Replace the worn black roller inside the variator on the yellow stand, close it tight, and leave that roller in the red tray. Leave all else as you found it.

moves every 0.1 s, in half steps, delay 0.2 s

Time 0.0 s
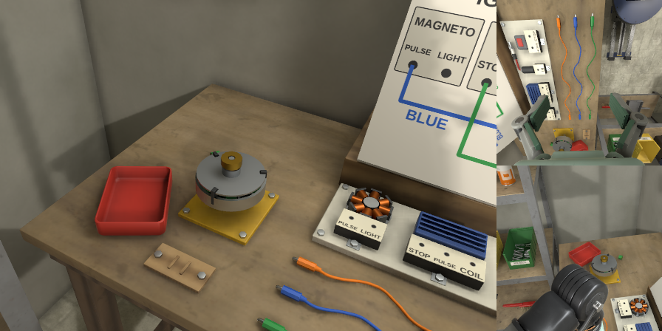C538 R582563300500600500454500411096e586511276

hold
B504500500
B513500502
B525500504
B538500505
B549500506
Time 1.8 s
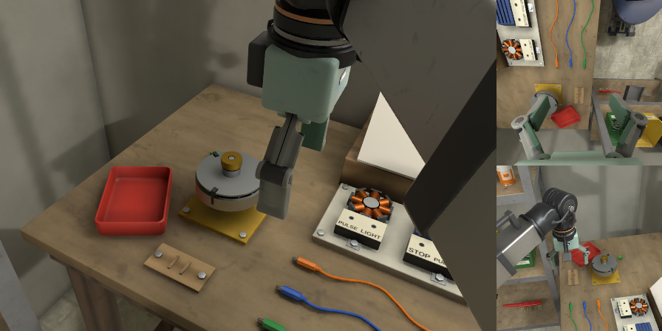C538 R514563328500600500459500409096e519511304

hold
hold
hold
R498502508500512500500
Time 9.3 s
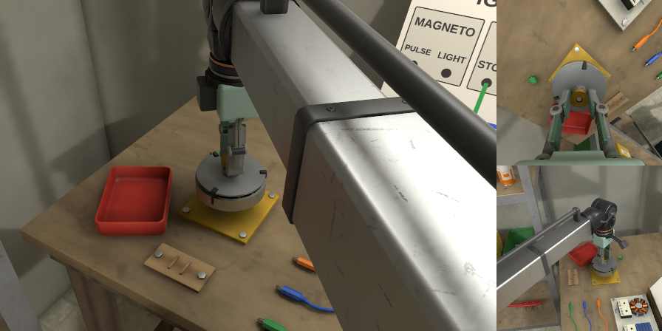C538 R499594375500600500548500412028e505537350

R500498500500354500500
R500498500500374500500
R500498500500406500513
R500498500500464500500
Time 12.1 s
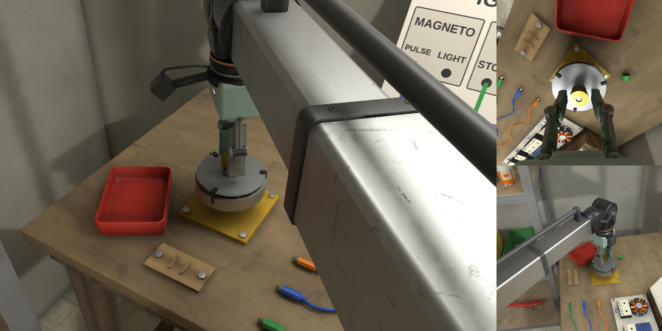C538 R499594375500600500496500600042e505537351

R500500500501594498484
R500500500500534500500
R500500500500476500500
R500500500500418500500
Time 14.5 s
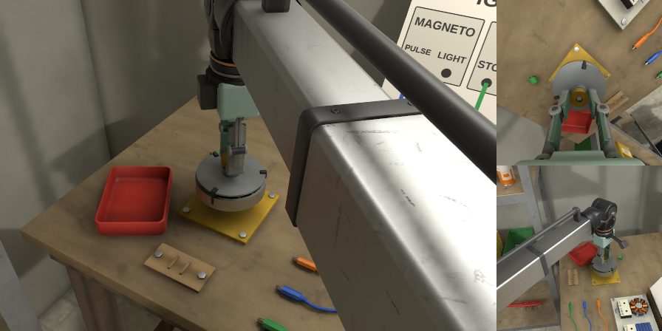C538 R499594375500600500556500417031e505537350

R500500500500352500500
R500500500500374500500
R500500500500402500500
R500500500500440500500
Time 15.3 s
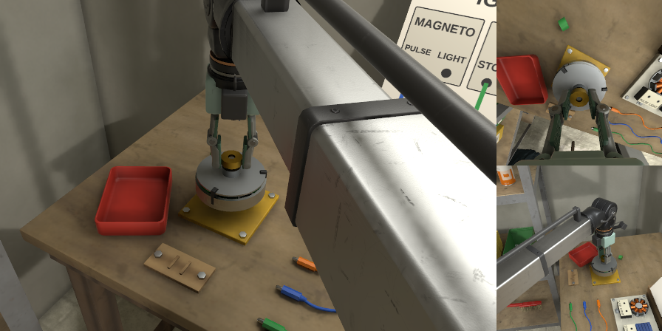C538 R499593375500600500600500504031e505537351

R500500500500524500511
R500500500500554500500
R500500500500594500500
R500498500500622500500
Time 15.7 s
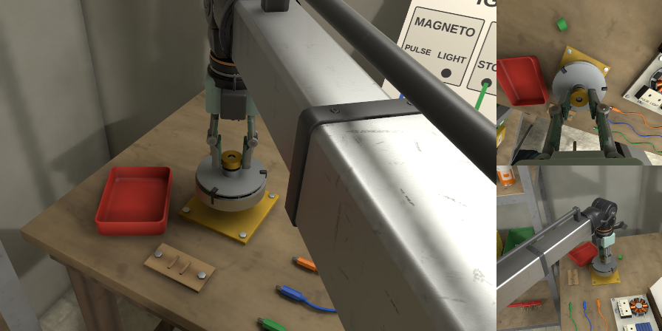C538 R499594375500600500600500492041e505537351

R500500500500640500500
R500500500500648500500
R500500500500652500500
R500500500500652500500
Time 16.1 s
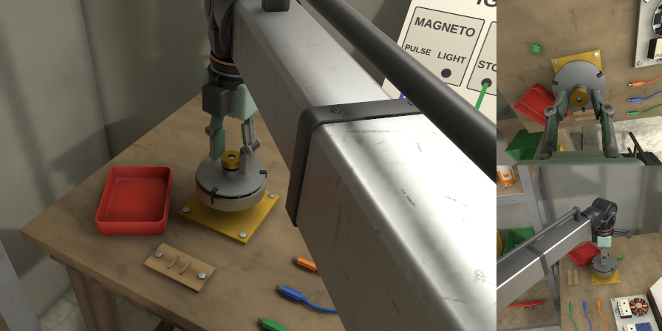C538 R499593375500600500566500425042e505537350

R500500500500652500500
R500500500500650500500
R500500500500650500500
R500500500498652499500
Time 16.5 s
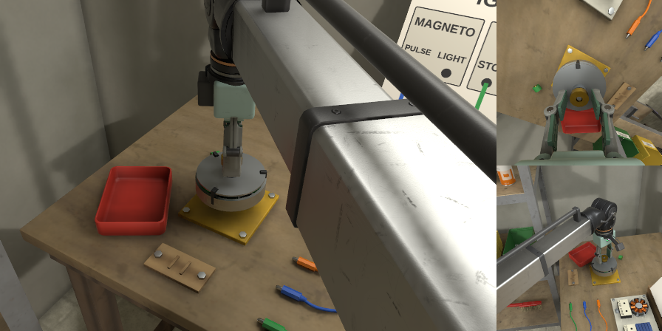C538 R499593374500600500471500404042e505537350

R500500500498652499500
R500500500500652500500
R500500500500652500500
R500500500500652500500
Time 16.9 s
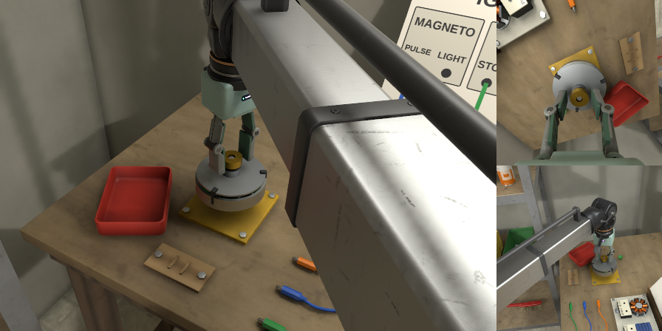C538 R499593375500600500412500453042e505537350

R500500500500650500500
R500500500500650500500
R500500500500652500500
R500500500500652500500
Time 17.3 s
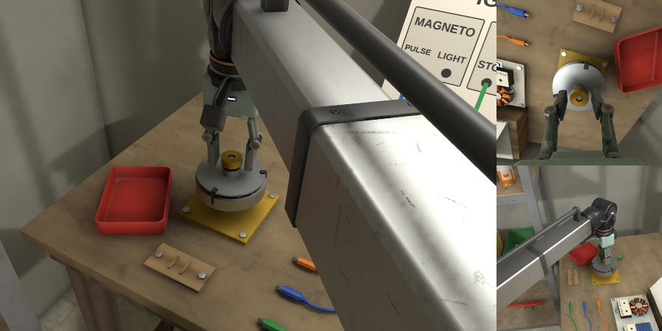C538 R499593374500600500408500540042e505537350

R500500500500652500500
R500500500500650500500
R500500500500652500500
R500500500500648500500
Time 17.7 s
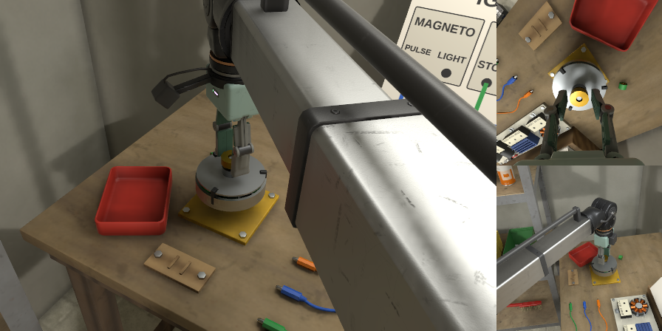C538 R499593375500600500485500599042e505537351

R500500500500626500500
R500500500500594500484
R500500500500534500500
R500500500500476500500
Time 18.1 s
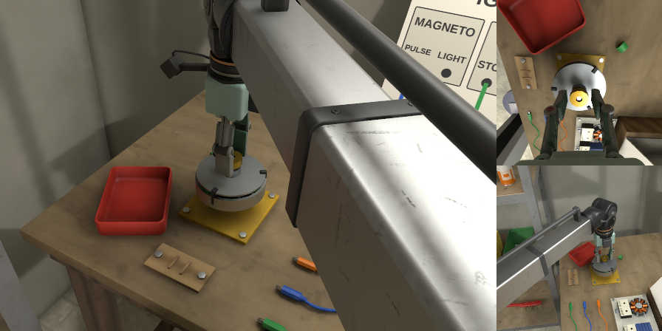C538 R499593375500600500548500588042e505537351

R500500500500418500500
R500500500500380500500
R500500500500358500500
R500498500500352500495
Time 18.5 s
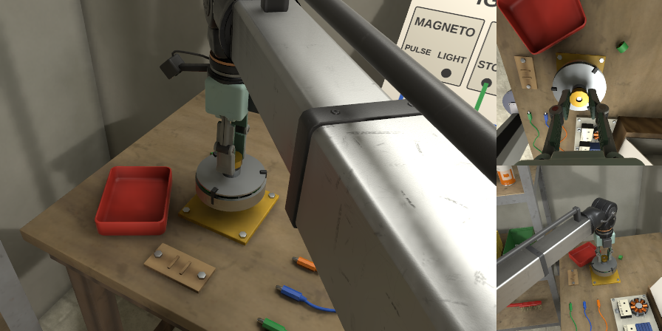C538 R499594375500600500518500598029e505537351

R500498500500350500500
R500498500500348500500
R500498500500348500500
R500498500500348500500
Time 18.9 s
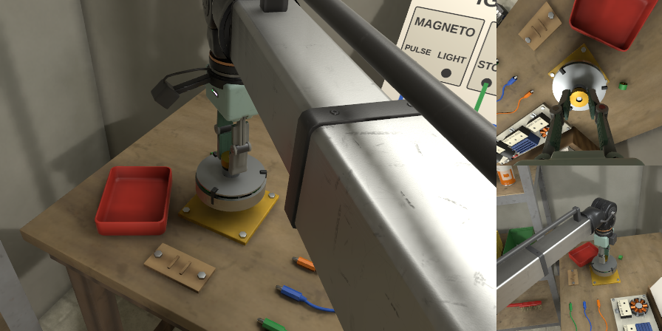C538 R499593374500600500427500568029e505537350

R500498500500348500500
R500498500500348500500
R500498500500348500500
R500498500500350500500
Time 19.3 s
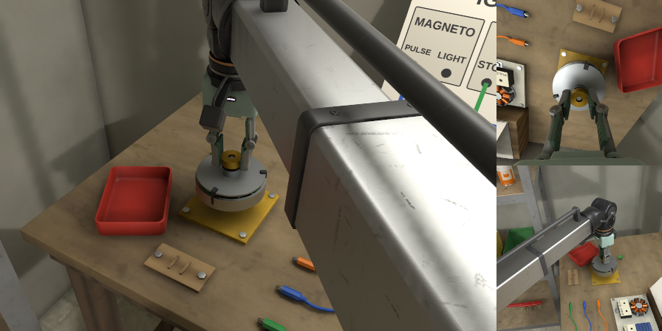C538 R499593374500600500400500496029e505537350

R500498500500350500500
R500498500500348500500
R500498500500348500500
R500498500500348500500
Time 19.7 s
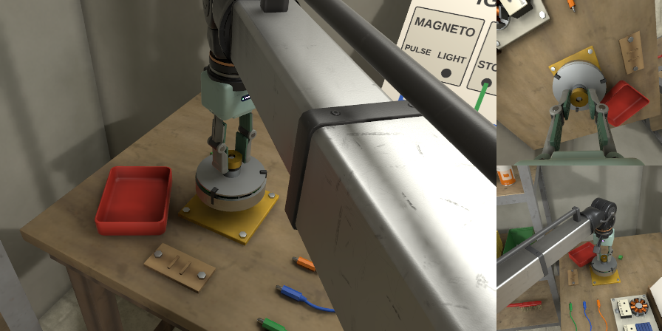C538 R499593374500600500440500420029e505537350

R500498500500348500500
R500498500500348500500
R500498500500348500500
R500498500500348500500
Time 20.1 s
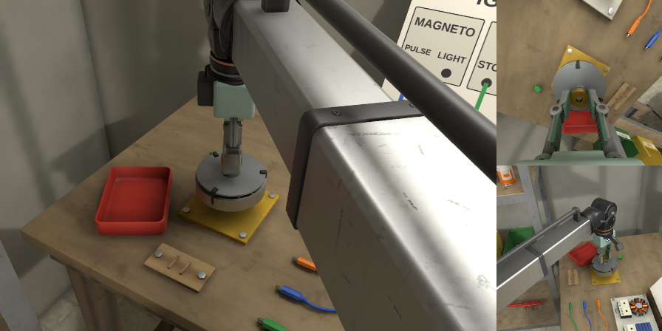C538 R499593374500600500526500403029e505537350

R500498500500348500500
R500498500500352500500
R500498500500374500500
R500498500500406500513
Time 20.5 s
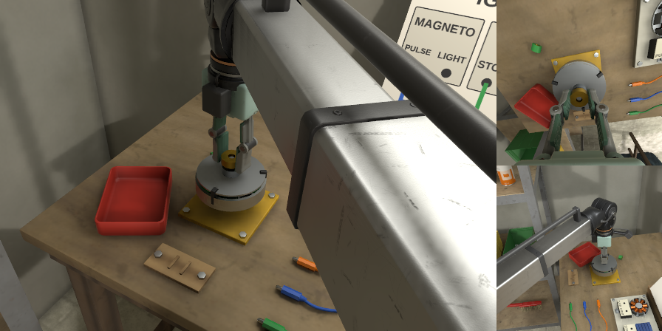C538 R499593375500600500595500470029e505537350

R500498500500466500500
R500498500500524500500
R500498500500582500500
R500502500500620500500
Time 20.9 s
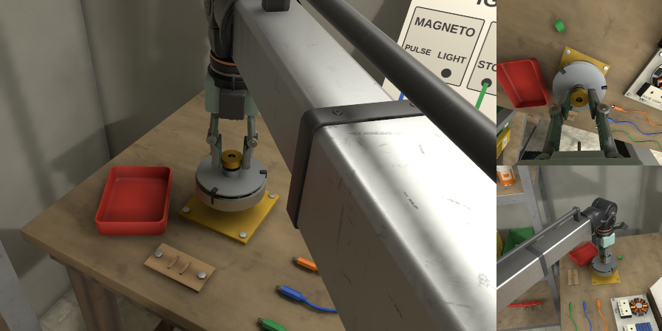C538 R499593375500600500599500485042e505537350

R500502500500642500500
R500500500500648500500
R500500500498650499500
R500500500498650499500
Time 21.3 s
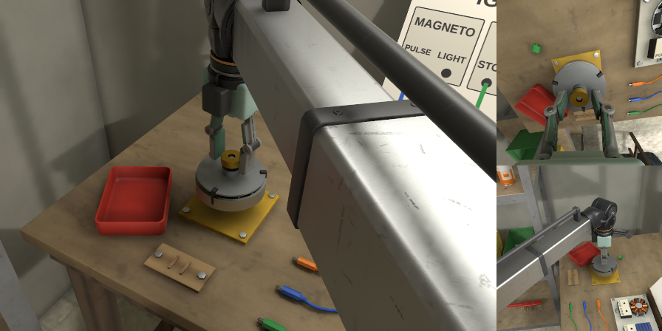C538 R499593375500600500557500418042e505537350

R500500500500652500500
R500500500500652500500
R500500500500652500500
R500500500500652500500
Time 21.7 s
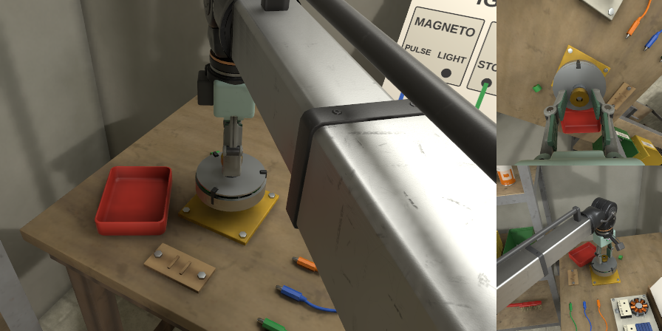C538 R499593375500600500482500402042e505537350

R500500500500652500500
R500500500500650500500
R500500500500650500500
R500500500500652500500
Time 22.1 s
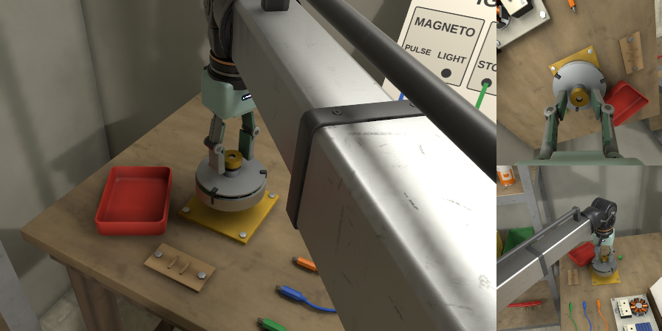C538 R499593375500600500407500463042e505537350

R500500500500652500500
R500500500500652500500
R500500500500650500500
R500500500500652500500
